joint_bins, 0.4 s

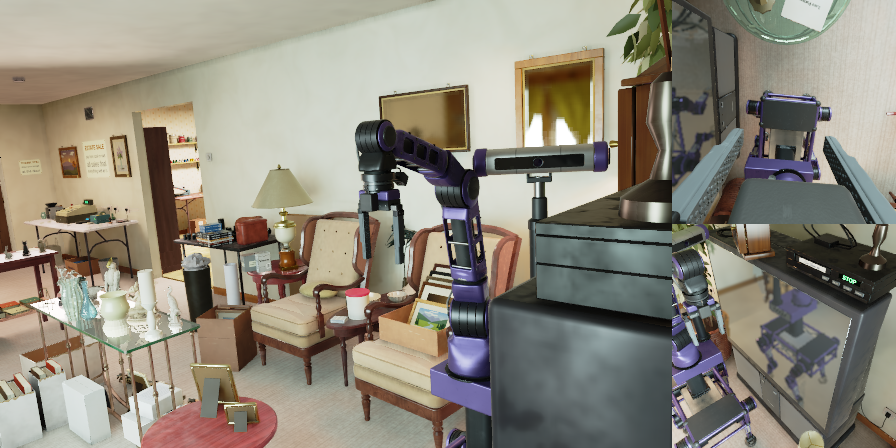R joints -20 6 -15 67 1 108 6, 410 48 1345, 0 0 -100, 0 -100 0, 80. Torso joints 112. Camera 1203 785 1593, -66 -73 -16, -73 68 -8

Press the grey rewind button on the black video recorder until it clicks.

137 138 127 113 169 125 136 64 128
